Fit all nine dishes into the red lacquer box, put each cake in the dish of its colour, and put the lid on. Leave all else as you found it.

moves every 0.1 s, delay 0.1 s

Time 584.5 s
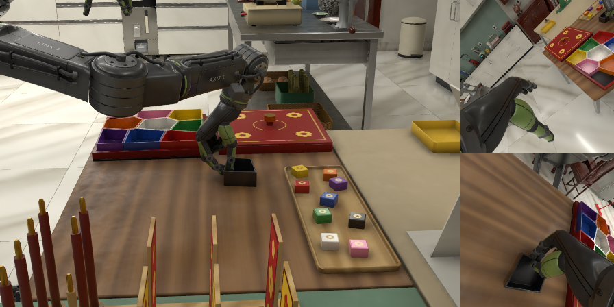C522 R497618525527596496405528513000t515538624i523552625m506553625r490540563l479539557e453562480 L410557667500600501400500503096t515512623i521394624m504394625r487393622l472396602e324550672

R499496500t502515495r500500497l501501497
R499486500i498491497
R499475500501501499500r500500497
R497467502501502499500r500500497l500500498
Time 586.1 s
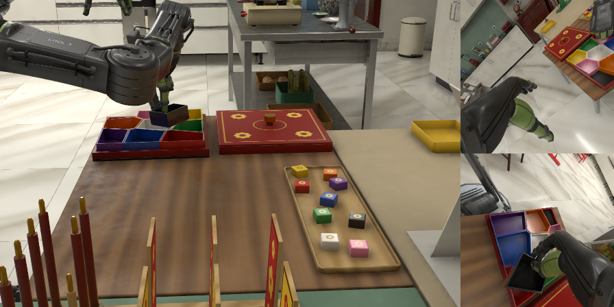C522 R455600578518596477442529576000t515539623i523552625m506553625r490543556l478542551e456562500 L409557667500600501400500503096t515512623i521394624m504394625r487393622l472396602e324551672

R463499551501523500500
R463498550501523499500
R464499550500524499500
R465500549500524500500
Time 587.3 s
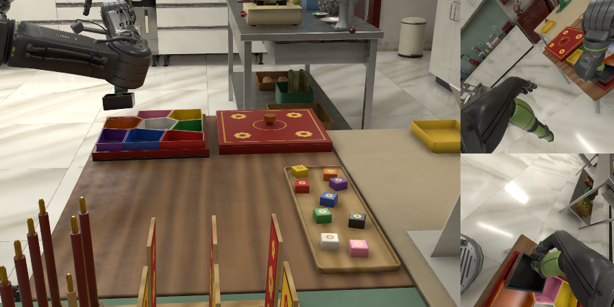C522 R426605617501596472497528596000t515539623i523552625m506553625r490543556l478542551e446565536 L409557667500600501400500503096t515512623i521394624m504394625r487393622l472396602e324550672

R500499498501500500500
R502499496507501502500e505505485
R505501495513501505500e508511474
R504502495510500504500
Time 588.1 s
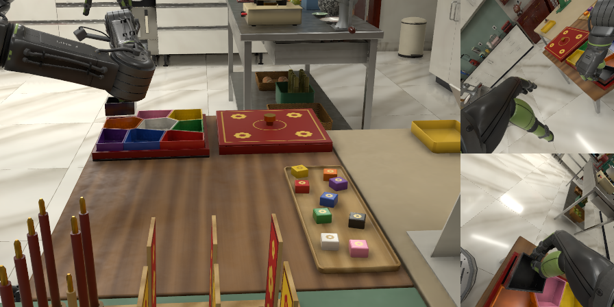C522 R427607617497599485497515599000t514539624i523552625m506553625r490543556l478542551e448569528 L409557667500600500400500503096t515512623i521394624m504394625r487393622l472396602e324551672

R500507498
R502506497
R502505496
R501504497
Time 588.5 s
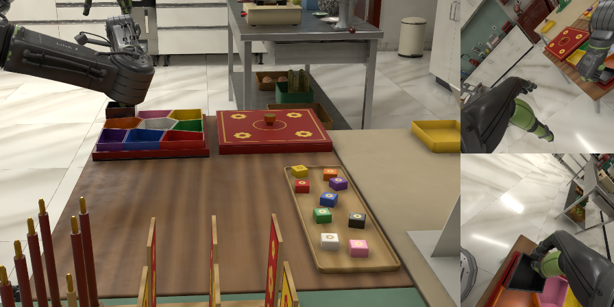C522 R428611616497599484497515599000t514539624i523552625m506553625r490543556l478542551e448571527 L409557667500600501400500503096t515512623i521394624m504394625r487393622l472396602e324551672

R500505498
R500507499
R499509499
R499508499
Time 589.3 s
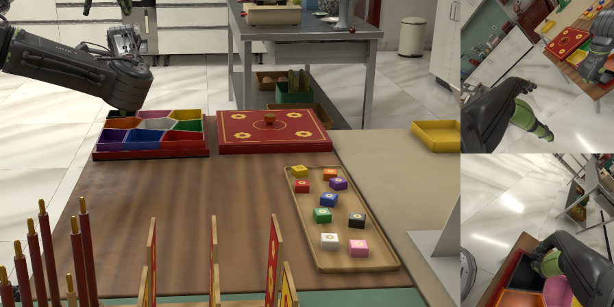C522 R428616616497599485497515599000t514538624i523551625m506553625r490543556l478542551e447574526 L409557667500600501400500503096t515512623i521394624m504394625r487393622l472396602e324551672

Rt500499500i500501500m500501500
Rt500497500i500504501m500503501
Rt500495500i500506501m500506501
Rt500493500i501512500m500510500r500498504l500499504
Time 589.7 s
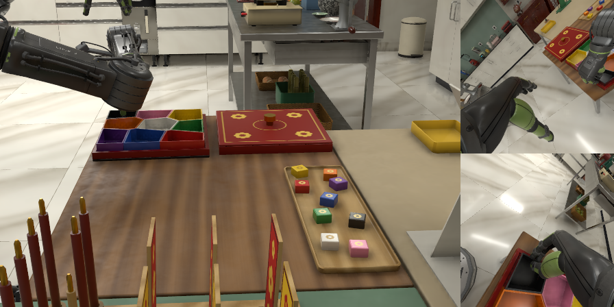C522 R428616616497599485497515599004t514535624i523553625m506555625r490543556l478542551e447574526 L409557667500600501400500503096t515512623i521394624m504394625r487393622l472396602e324551672

Rt501495500i501513500m500511500l500499503
Rt501499500i500513500m500510500r500498507l501498506
Ri500506500m500507501l500499503
R499498499i500499501r500500504
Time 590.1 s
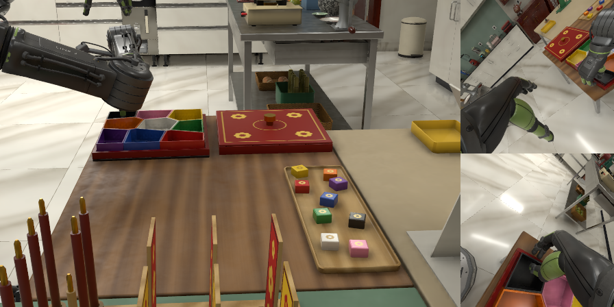C522 R428616616497599484497516599020t515531624i523566625m506566624r490541562l479539556e447574526 L409557667500600500400500503096t515512623i521394624m504394625r487393622l472396602e324551672

R499496499i500496501m500498501r500500502l500500502
Rm500496500r500500502
Rr500500502
Rl500500502
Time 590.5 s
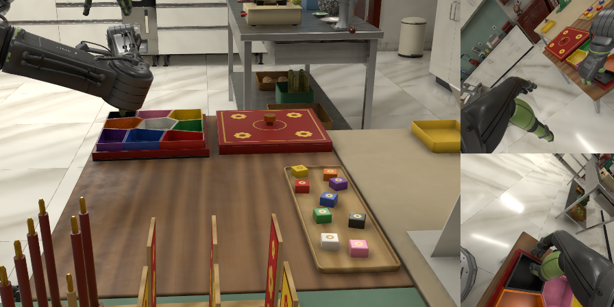C522 R428615616497599484497516599016t515532624i523563626m506563625r490541565l478539558e447573526 L409557667500600501400500503096t515512623i521394624m504394625r487393622l472396602e324551672

hold
Rl501500501
hold
R500498498
hold
R500499498
hold
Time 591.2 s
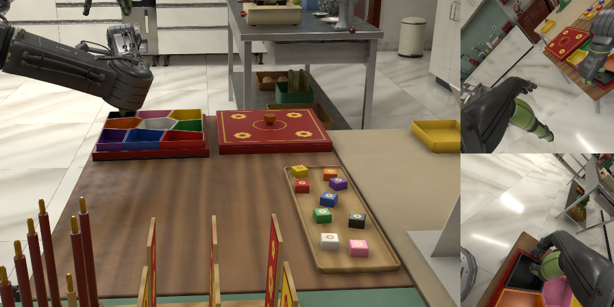C522 R428615615497599484497516599016t515532624i523563626m506563625r490541566l479539559e447573526 L409557667500600501400500503096t515512623i521394624m504394625r487393622l472396602e324551672

hold
hold
R500487499
R500475499
R500469499
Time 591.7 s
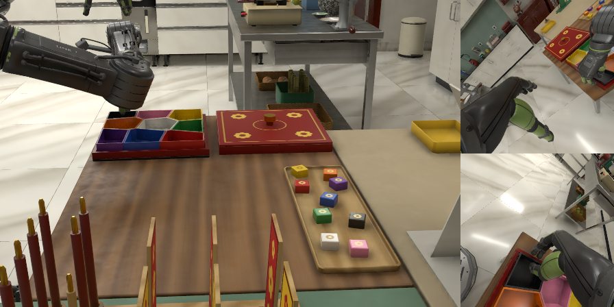C522 R428610616497599485497515599016t515532624i523563626m506563625r490541566l479539559e448571526 L409557667500600500400500503096t515512623i521394624m504394625r487393622l472396602e324551672

R499471498
R500481499
R500493499
hold
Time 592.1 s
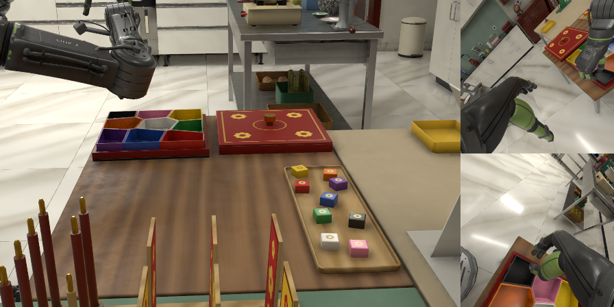C522 R428603615497599484497515599016t515532624i523563626m506563625r490541566l479539559e449567527 L409557667500600501400500503096t515512623i521394624m504394625r487393622l472396602e324551672

hold
B501496500
B505485500
B511470500
B515457500
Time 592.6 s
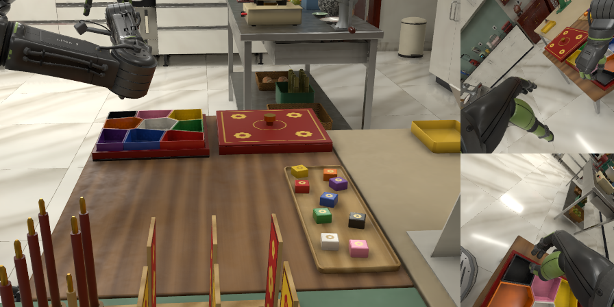C522 R430603613497599484497516599016t515532624i523563626m506563625r490541566l479539559e454568523 L411557665501600500400501503096t515512623i521394624m504394625r487393622l472396602e330551668

B517450500
B516451501
B514460501
B509475500
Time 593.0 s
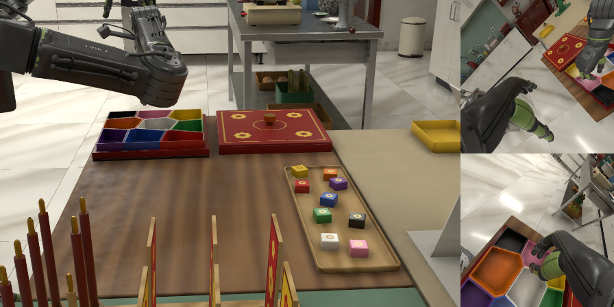C522 R449603598496599485497515599016t515532624i523563626m506563625r490541566l479539559e471568510 L431557650500600501400500503096t515512623i521394624m504394625r487393622l472396602e345551654

hold
hold
hold
hold
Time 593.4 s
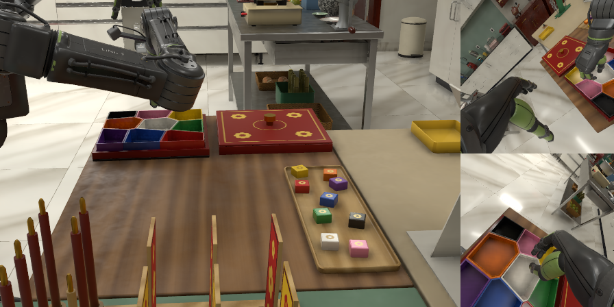C522 R451603597497599484497516599016t515532624i523563626m506563625r490541566l479539559e472567509 L432557649500600500400500503096t515512623i521394624m504394625r487393622l472396602e347551653

hold
hold
hold
hold
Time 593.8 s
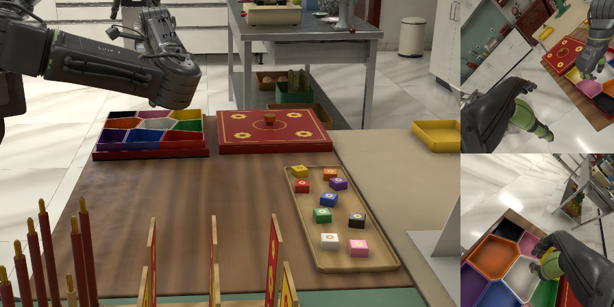C522 R452603596497599485497515599016t515532624i523563626m506563625r490541566l479539559e472568508 L433557648500600501400500503096t515512623i521394624m504394625r487393622l472396602e348551653

hold
hold
Rt500499501
Rt499494502i500507502m500495497
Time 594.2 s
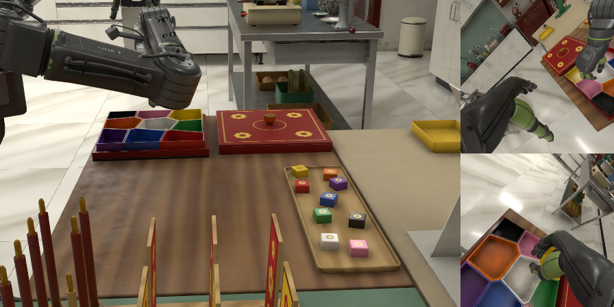C522 R451603597497599484497516599016t515532624i523563626m506563625r490541566l479539559e472568509 L433557648500600500400500503096t515512623i521394624m504394625r487393622l472396602e347551653

Rt499481503i498522503m499484484
Rt500467501i495535500m499482467
Rt501463497i495535496m500485460
Rt501473496i494522495m501495469
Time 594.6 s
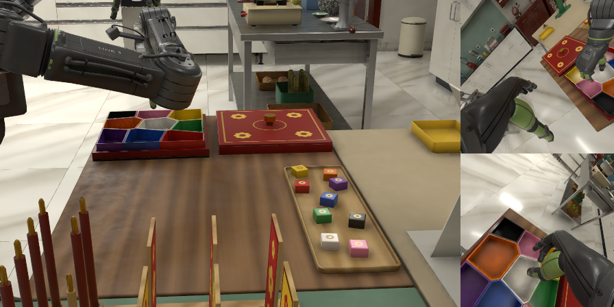C522 R452603597497599484497516599045t514508627i521590628m505545601r490541566l479539559e472568509 L433557648500600501400500503096t515512623i521394624m504394625r487393622l472396602e347551653

Ri496510497
Rm501500494
Rm500501496
R501499497t500506501i499494501
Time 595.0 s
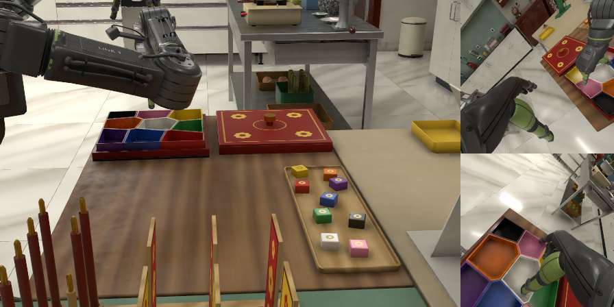C522 R451603597497599484497515599070t515488623i516605624m506543577r490541566l479539559e472568509 L433557648500600501400500503096t515512623i521394624m504394625r487393622l472396602e347551653

R508499490t500511501i500488501
R517499480501500500500t500515501i500488501m500500499
R527499469502501500500t500513500i500492499
R534500462502501500500t500512500i500491499
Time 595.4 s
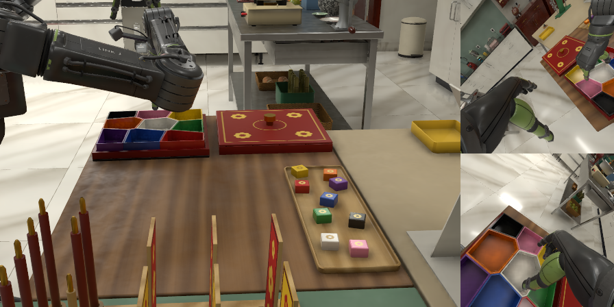C522 R457603591497599485497515599052t515501625i516592626m506543575r490541566l479539559e475568500 L433557649500600500400500503096t515512623i521394624m504394625r487393622l472396602e347551653

R538500458502501500500t500513500i500489500
R540500456502501500500t500513500i500487500
R541500456502501499500t500501500i500498500
R540500456502500499500t500505500i500494500m500500499r500500499l500500499
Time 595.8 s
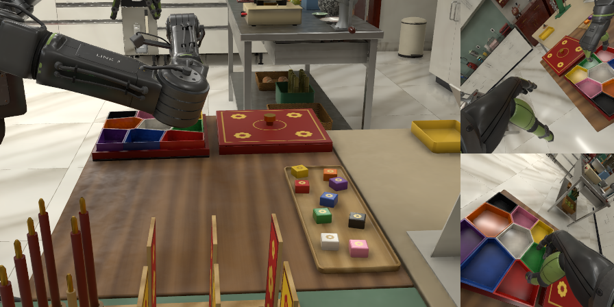C522 R474603573497599489499511599031t515516625i515579625m506543574r490541566l479539559e477568479 L433557648500600501400500503096t515512623i521394624m504394625r487393622l472396602e347551653

R540500456502500500500t500502500m501500500r500499500l500499500
R540500456502501500500t500503500e496492461
R540500456502501500500t500500499i500499500r500500501l500500501
R540500456502501500500t500507499i500492499m500500499r500500499l500500499
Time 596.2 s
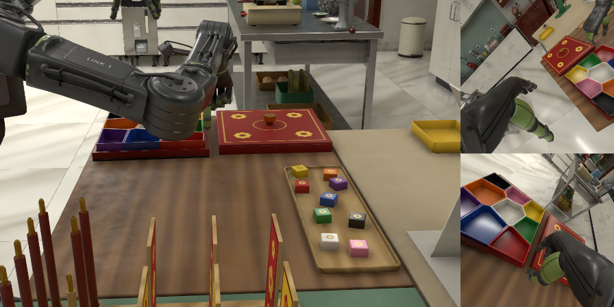C522 R491603555498600492500508600027t515517625i515575625m507543574r490540566l479539559e475566462 L433557648500600501400500503096t515512623i521394624m504394625r487393622l472396602e347551653

R541500456502501499500t499500500i500499500m499500500r500500501l500501500
R541500457502501499500t500506500i500493499m499500499r500500499
R540500457t500499500i500503500m500500501r500500501l500500501
R539500457502501500500t500499500
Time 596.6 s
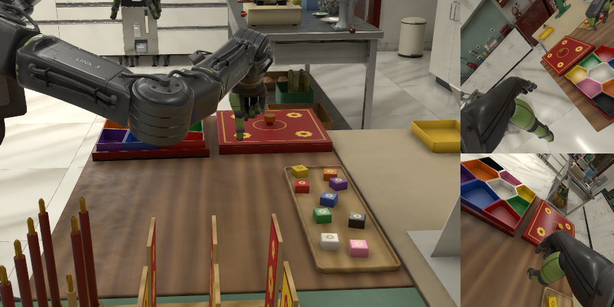C522 R509604537498600496502504600021t515521624i516571625m506543574r490540566l479539559e472564452 L433557648500600501400500503096t515512623i521394624m504394625r487393622l472396602e347551653

R540500456502501499500
R540502457502501499500
R538506458
R533510463501500499500e503497505
